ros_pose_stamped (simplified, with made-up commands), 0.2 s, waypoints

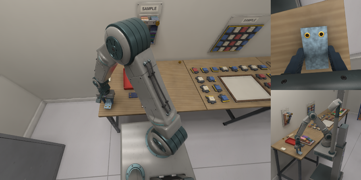R 347 312 38, -10 2 -100, 16 99 0, 47. Base. Head -5 56. Camera -5 145 695, 56 -5 -83, -9 -100 0
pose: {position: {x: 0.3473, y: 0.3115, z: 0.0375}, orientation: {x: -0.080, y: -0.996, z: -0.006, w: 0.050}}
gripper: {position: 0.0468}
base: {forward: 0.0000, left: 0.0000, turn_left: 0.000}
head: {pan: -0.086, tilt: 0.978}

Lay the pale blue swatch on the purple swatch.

pose: {position: {x: 0.3583, y: 0.2772, z: 0.0814}, orientation: {x: -0.226, y: -0.973, z: -0.018, w: 0.048}}
gripper: {position: 0.0368}
base: {forward: -0.0001, left: 0.0000, turn_left: 0.000}
